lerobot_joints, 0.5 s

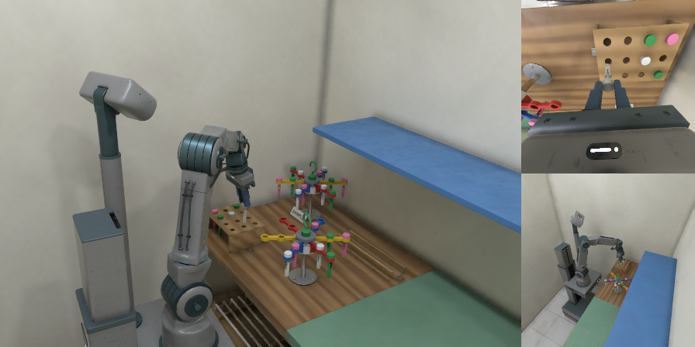R joints -4 5 48 108 -14 61 51, 374 306 174, 21 2 -98, -10 100 0, 20. Torso joints 377. Base. Camera -287 -1035 934, 43 81 -40, 89 -46 3
{"j1.pos": -3.7, "j2.pos": 5.3, "j3.pos": 47.5, "j4.pos": 107.6, "j5.pos": -14.5, "j6.pos": 60.6, "j7.pos": 51.5, "grip.pos": 19, "t1.pos": 376.6, "forward.pos": 0.0, "left.pos": 0.0, "turn_left.pos": 0.0}

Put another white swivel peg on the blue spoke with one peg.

{"j1.pos": 4.0, "j2.pos": 4.6, "j3.pos": 41.7, "j4.pos": 100.5, "j5.pos": -10.4, "j6.pos": 65.8, "j7.pos": 35.3, "grip.pos": 0, "t1.pos": 376.6, "forward.pos": 0.0, "left.pos": 0.0, "turn_left.pos": 0.0}
